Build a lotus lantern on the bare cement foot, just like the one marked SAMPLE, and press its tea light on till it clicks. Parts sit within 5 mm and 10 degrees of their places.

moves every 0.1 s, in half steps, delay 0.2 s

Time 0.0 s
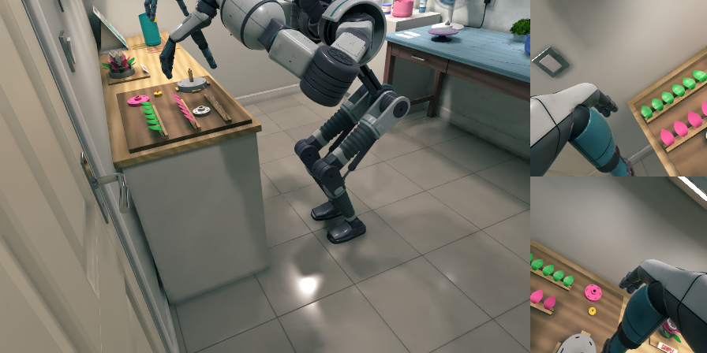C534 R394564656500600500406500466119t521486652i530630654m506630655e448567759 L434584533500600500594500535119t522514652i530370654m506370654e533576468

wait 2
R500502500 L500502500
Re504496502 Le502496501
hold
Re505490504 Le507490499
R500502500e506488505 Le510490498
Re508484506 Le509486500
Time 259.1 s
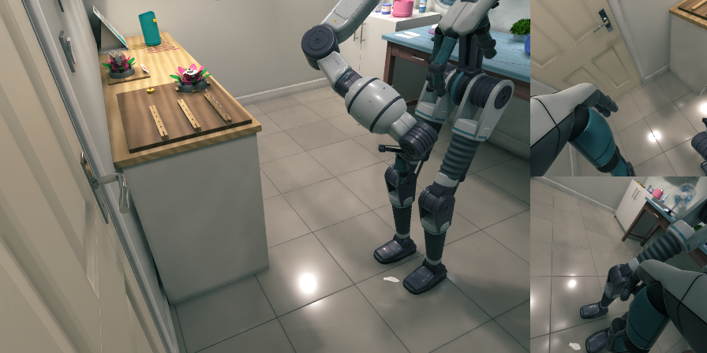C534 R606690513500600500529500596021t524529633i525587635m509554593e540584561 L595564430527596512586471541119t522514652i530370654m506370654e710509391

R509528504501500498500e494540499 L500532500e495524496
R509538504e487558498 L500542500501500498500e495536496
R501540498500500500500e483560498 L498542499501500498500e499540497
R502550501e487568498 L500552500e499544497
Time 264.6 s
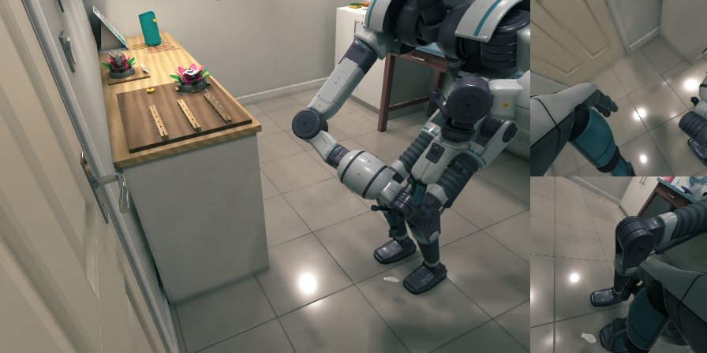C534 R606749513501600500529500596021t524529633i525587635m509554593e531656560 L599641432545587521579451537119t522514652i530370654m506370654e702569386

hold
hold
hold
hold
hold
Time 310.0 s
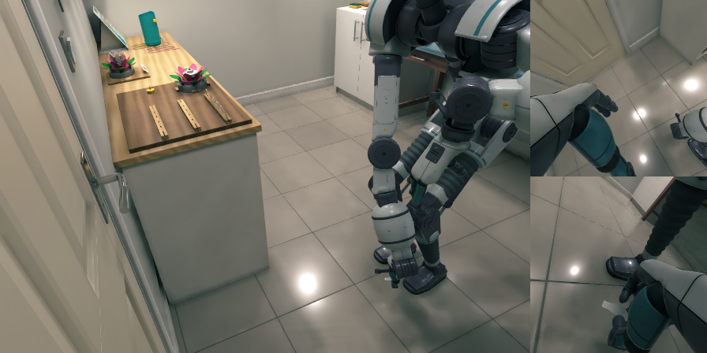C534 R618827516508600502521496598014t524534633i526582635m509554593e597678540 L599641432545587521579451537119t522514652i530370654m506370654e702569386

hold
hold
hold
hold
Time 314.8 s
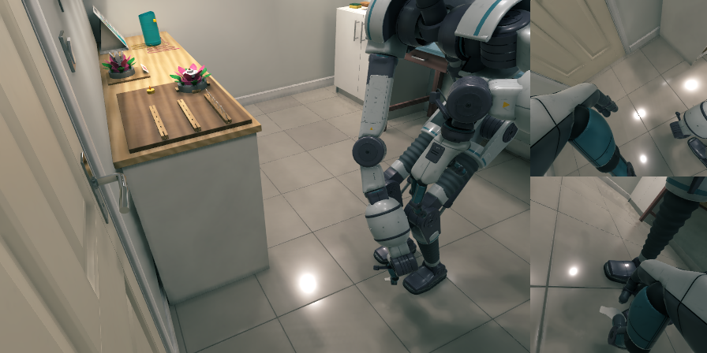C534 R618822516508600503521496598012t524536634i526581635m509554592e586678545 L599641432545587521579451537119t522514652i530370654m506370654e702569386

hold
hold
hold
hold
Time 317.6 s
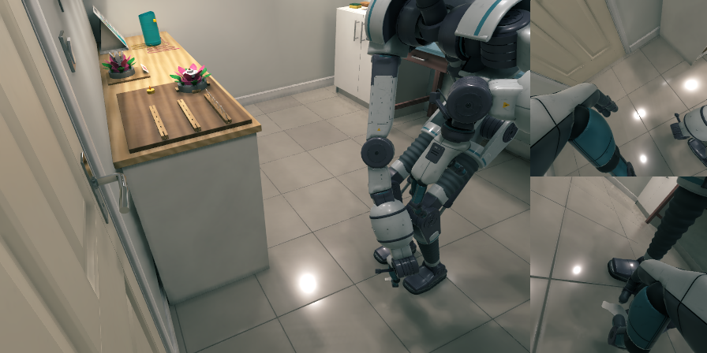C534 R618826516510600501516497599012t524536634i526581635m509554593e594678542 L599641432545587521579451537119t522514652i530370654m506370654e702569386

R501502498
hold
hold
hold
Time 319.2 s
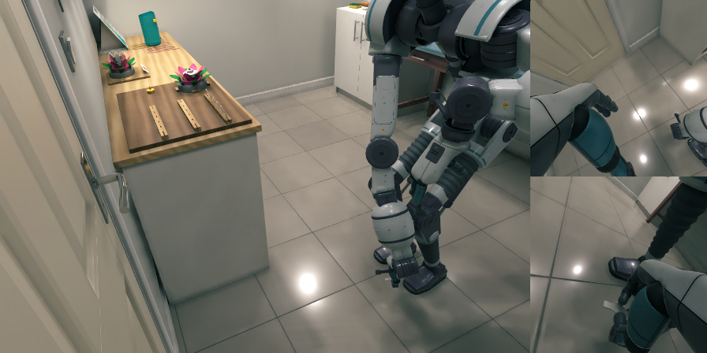C534 R618827516509600501516498599004t524540632i527575634m509555588e596678541 L599641432545587521579451537119t522514652i530370654m506370654e702569386

Rm500500505
Rt499499501i500496501
R499500502t500498500i501496501
R499498502i501496501
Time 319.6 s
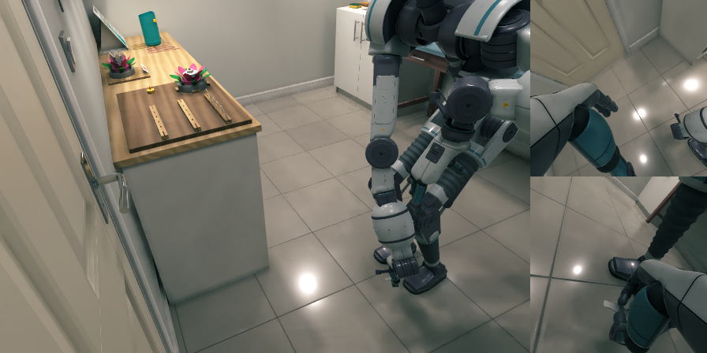C534 R618827515509600501516498599002t524542633i527573635m508554593e596678541 L599641432545587521579451537119t522514652i530370654m506370654e702569386

R500496500i500496501e488504510
R499494497i500495500e489506513
R500494500t500504500i500499499m500500499e487504514
R500492500t500507499i500498498m500500496e483504512
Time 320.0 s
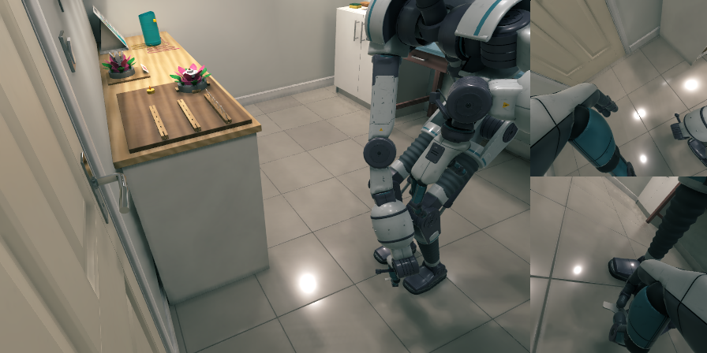C534 R618826516509600501516497599001t524540633i527568636m509554593e594678543 L599641432545587521579451537119t522514652i530370654m506370654e702569386

R499492502t500503500i500499500m500500501e483502512
Rt500504500m500500502e490502506
Rt500504501
R500500500t500505500
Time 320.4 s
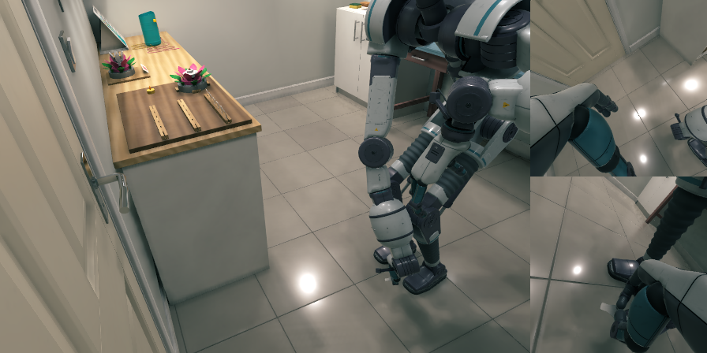C534 R618825516509600501516498599000t524545633i528565635m509554592e591679545 L599641432545587521579451537119t522514652i530370654m506370654e702569386

Rt500505500
Rt500501499i500499499
Rt500501499i500497499m500500497
Rm500499496
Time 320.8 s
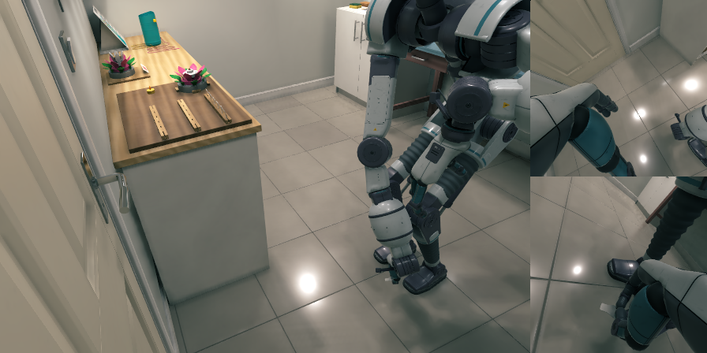C534 R618825516509600501516498599000t524549634i528566636m509554593e590679545 L599641432545587521579451537119t522514652i530370654m506370654e702569386

Rm500499496
Rm500500496
hold
Ri500498499m500501497
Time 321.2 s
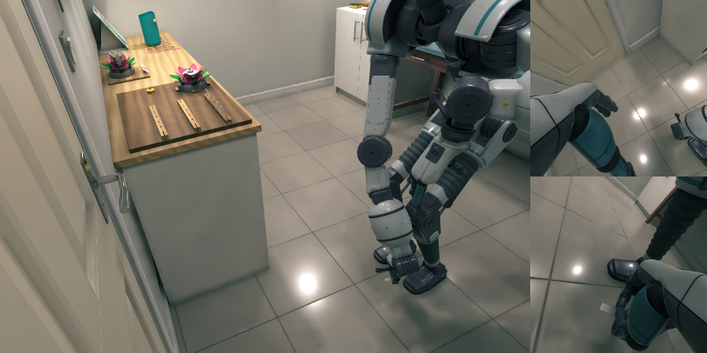C534 R618825516509600501516498599000t524548633i528565636m509554589e590679545 L599641432545587521579451537119t522514652i530370654m506370654e702569386

hold
R500496500499502497500t500499499i500502499m500500501
R496490498499506493500t500494500i499508500m500500503
R493484496499510488500t500491501i498512500m500502504e465506530
R494482495498512486500t500492500i499510500m500500503e465508541
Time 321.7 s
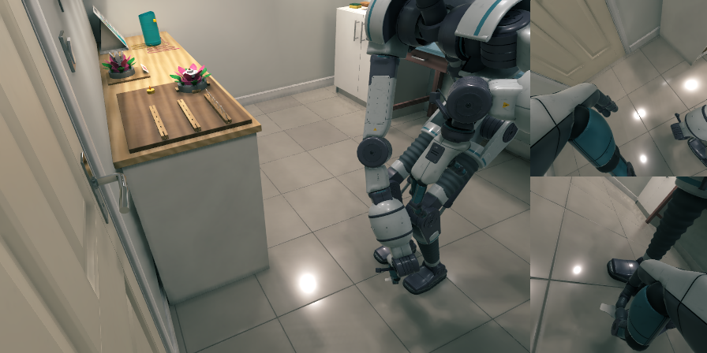C534 R618824516510599500517498598000t524547633i528566635m509554586e588679546 L599641432545587521579451537119t522514652i530370654m506370654e702569386

R492484498498512486500t500496500m500500503e471508537
R493488496498510490500m500499503e478504527
hold
hold
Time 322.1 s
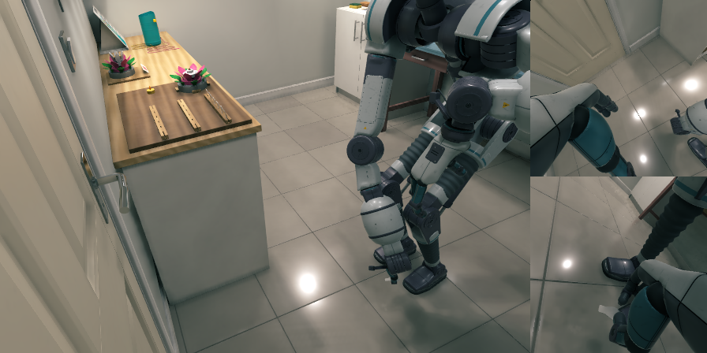C534 R617821515520598498525497597007t524539633i527577635m509555591e582680553 L599641432545587521579451537119t522514652i530370654m506370654e702569386

hold
R500498500
hold
hold
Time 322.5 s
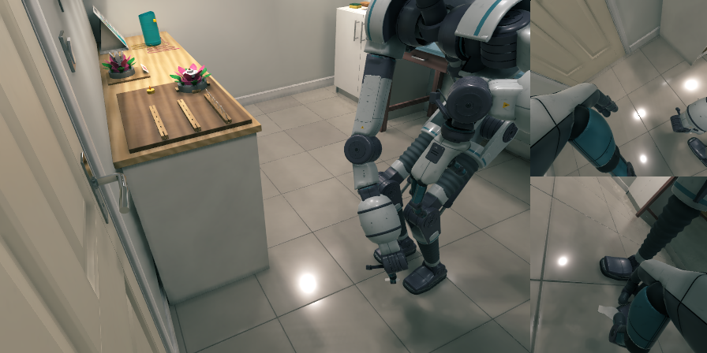C534 R617820515520598498526497596007t524539633i527577635m509554592e581680554 L599641432545587521579451537119t522514652i530370654m506370654e702569386

hold
hold
hold
hold
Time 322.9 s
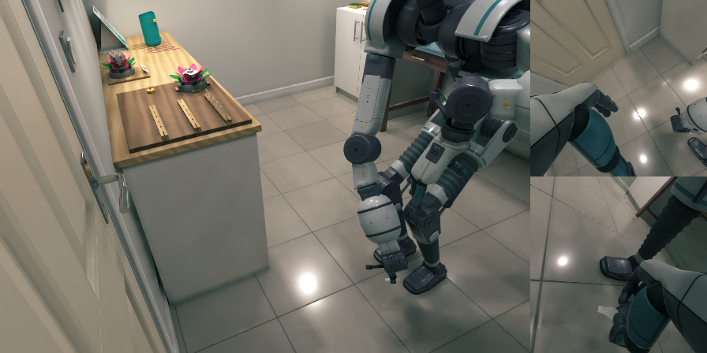C534 R617820515520598498526497596007t524539633i527577635m509554592e581680554 L599641432545587521579451537119t522514652i530370654m506370654e702569386

L500502500
R498500499e488508507 L500510500e498502499
Re476516513 L500518500e498506499
Re466524519 L495516497499500502500e498508499
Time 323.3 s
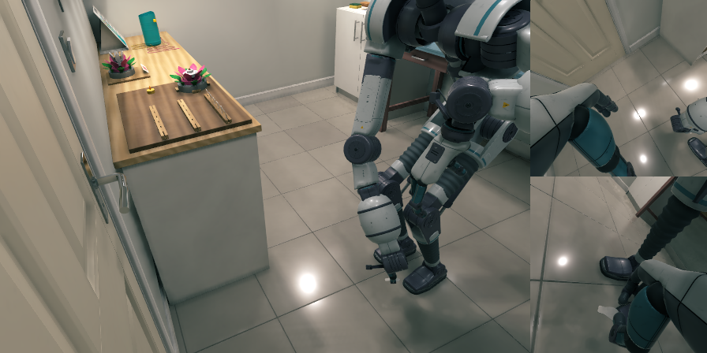C534 R617820515520598498526497596007t524539633i527577635m509554592e580681554 L599642432545587521579451537119t522514652i530370654m506370654e702569386

R498498499e461526521 L457470479493498519500e503496504
Re460532523 L448464474491500522500e499494502
Re458534522 L505554503503500495500e490512497
Re459536520 L547620523511500477500e484532492
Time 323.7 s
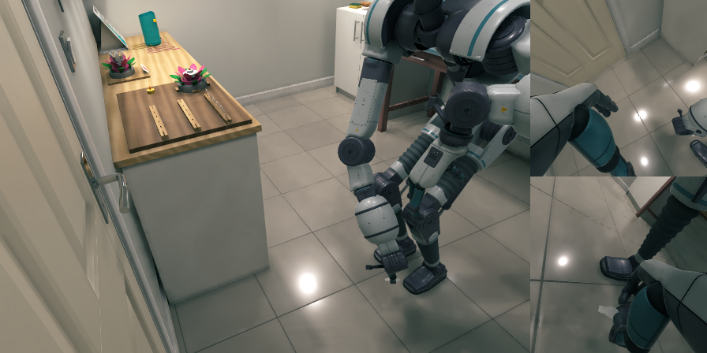C534 R617820514520598498526497596007t524539633i527577635m509554592e573686558 L593640429538591518582458539119t522514652i530370654m506370654e701569387

R498500499501500498500e460534518 L539606517510500480500e487540494
Re465532516 L512558503504500493500e491538496
R499502502e471530513 L501540503502500496500e491536496
Re478526509 L499534502e493530496
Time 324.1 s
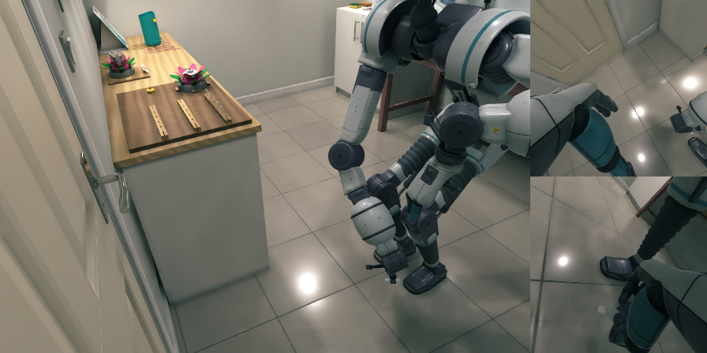C534 R617820514521598498526497596007t524539633i527577635m509554592e565694562 L599658431547585522577448536119t522514652i530370654m506370654e699576385

Re483520507 L500528500501500498500e495522497
L501518498
hold
hold
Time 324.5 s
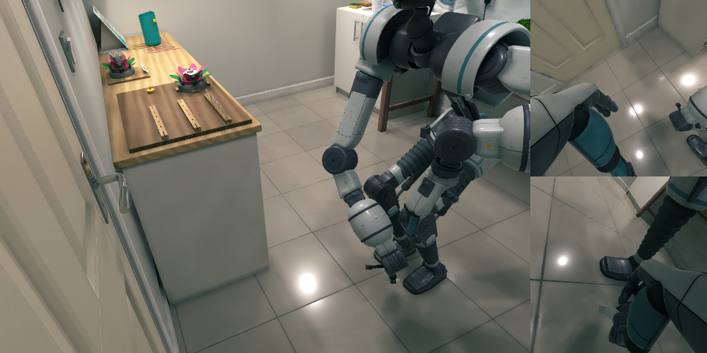C534 R616820515521598498526497596007t524539633i527577635m509554592e561698564 L599665432548584523576446536119t522514652i530370654m506370654e698581385

R503502499
hold
hold
hold
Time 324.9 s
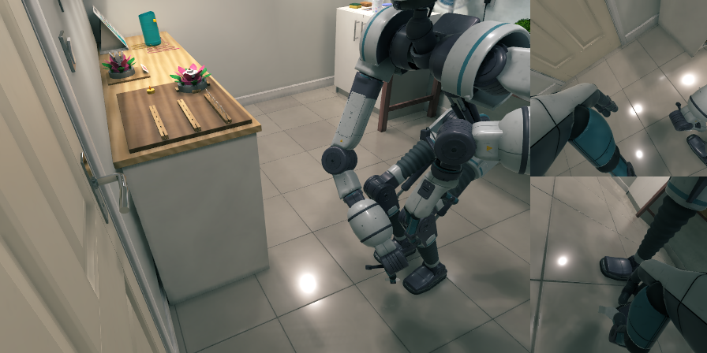C534 R617820514521598498526496596007t524539633i527577635m509554592e561698564 L599665432548584523576446536119t522514652i530370654m506370654e698581385

hold
hold
hold
hold
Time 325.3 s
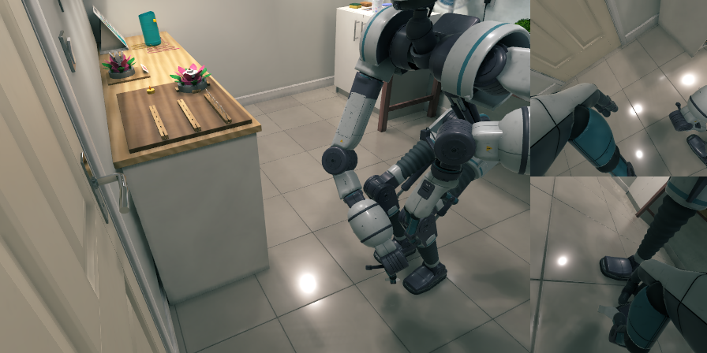C534 R617820514521598498526496596007t524539633i527577635m509554592e561698564 L599665432548584523576446536119t522514652i530370654m506370654e698581385

hold
hold
hold
hold
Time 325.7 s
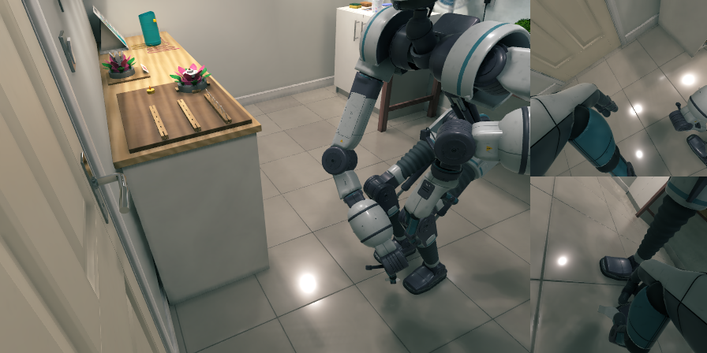C534 R617820515521598498526496596007t524539633i527577635m509554592e561698564 L599665432548584523576446536119t522514652i530370654m506370654e698581385

hold
hold
hold
hold
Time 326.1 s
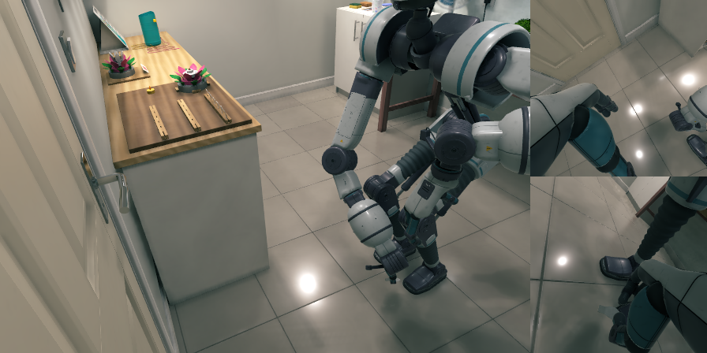C534 R617820515521598498526496596007t524539633i527577635m509554592e561698564 L599665432548584523576446536119t522514652i530370654m506370654e698581385

hold
hold
hold
hold
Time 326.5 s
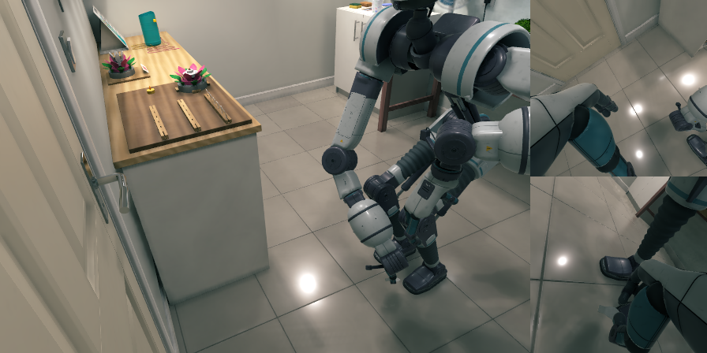C534 R617820515521598498526496596007t524539633i527577635m509554592e561698564 L599665432548584523576446536119t522514652i530370654m506370654e698581385

hold
hold
hold
hold
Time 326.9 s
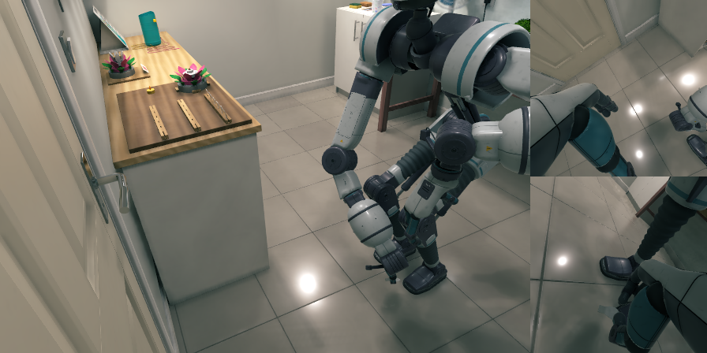C534 R617820515521598498526496596007t524539633i527577635m509554592e561698564 L599665432548584523576446536119t522514652i530370654m506370654e698581385

hold
hold
hold
hold
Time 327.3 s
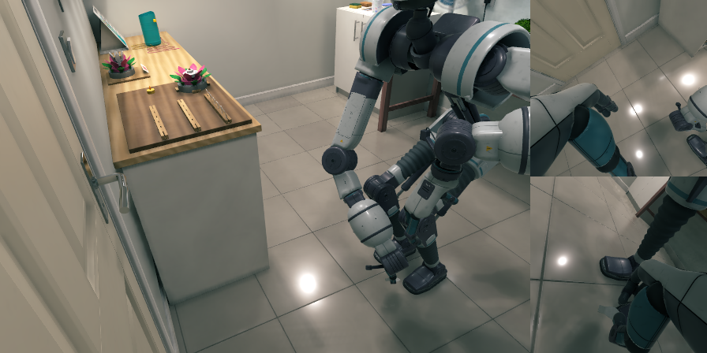C534 R617820515521598498526496596007t524539633i527577635m509554592e561698564 L599665432548584523576446536119t522514652i530370654m506370654e698581385

hold
hold
hold
hold
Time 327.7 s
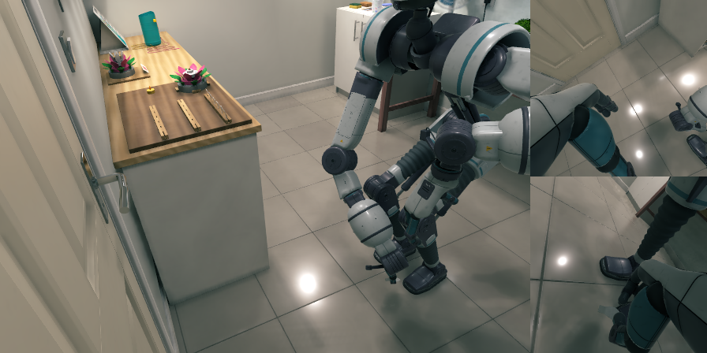C534 R617820515521598498526496596007t524539633i527577635m509554592e561698564 L599665432548584523576446536119t522514652i530370654m506370654e698581385

hold
hold
hold
hold
Rt500502500
